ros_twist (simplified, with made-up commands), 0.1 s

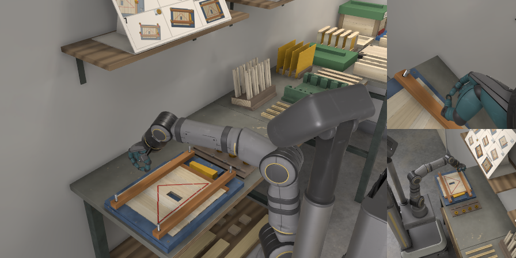R 496 103 100, 0 0 -100, 100 0 0, 5, tips 15 26 90, 15 49 92, 6 37 53. Base. Camera -221 674 807, 56 -64 -53, -75 -66 -1

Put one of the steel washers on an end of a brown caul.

twist: {linear: {x: -0.003, y: 0.190, z: -0.025}, angular: {x: 0.00, y: 0.00, z: 0.00}}
gripper: {position: 0.000}
thumb: {thumb_x: 0.000, thumb_y: 0.000, thumb_z: 0.000}
index: {index_x: 0.000, index_y: 0.000, index_z: 0.000}
middle: {middle_x: 0.000, middle_y: 0.000, middle_z: 0.000}
cmd_vel: {linear: {x: 0.000, y: 0.000}, angular: {z: 0.00}}
